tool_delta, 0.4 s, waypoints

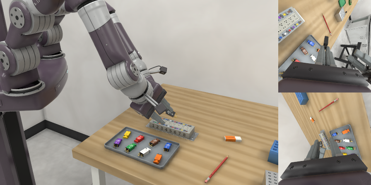R 73 381 692, 52 74 42, -57 67 -47, 36. L 76 430 817, 47 68 -56, -1 -63 -78, 6. Camera 586, 0 40 91, 100 1 0

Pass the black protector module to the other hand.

R514511480500503503500 L500500500500500500494
